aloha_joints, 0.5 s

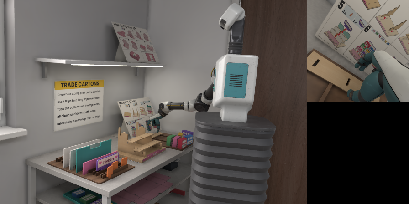R joints 18 45 54 47 -44 -7, 451 -640 63, 1 0 -100, 94 -34 1, 55, tips 15 12 124, 24 82 126, 6 81 125, -10 40 66, -22 39 60. Torso joints 451. Base. Camera 140 1367 575, 16 -98 -15, -98 -17 6
[0.317, 0.785, 0.941, 0.823, -0.774, -0.121, 0.57, 0.015, 0.012, 0.124, 0.024, 0.082, 0.126, 0.006, 0.081, 0.125, -0.010, 0.040, 0.066, -0.022, 0.039, 0.060, 0.451, 0.000, 0.000, 0.000]

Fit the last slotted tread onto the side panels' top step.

[0.326, 0.772, 0.916, 0.816, -0.759, -0.139, 0.57, 0.015, 0.012, 0.124, 0.024, 0.082, 0.126, 0.006, 0.081, 0.125, -0.010, 0.040, 0.066, -0.021, 0.039, 0.060, 0.451, 0.000, 0.000, 0.000]
